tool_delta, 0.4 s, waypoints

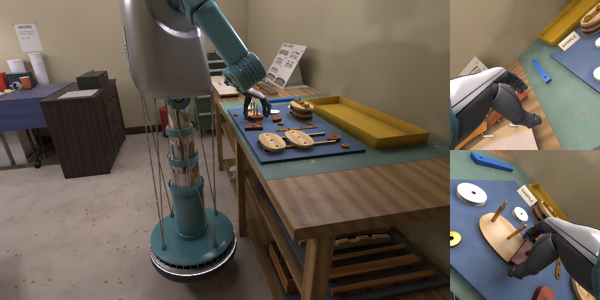R 121 369 1171, 1 100 -2, 95 0 31, 75, tips 15 2 124, 21 89 125, 4 95 126. L 60 226 1538, 0 100 0, -98 0 -22, 67, tips 15 -5 124, 21 -87 125, 5 -87 126. Base. Camera 1266, -2 41 91, 100 5 0

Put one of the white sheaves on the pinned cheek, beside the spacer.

R500500487500500500506t500497500i500506500m501500500 L512500505500500502488t500494500i500504500m500502500 B500500500
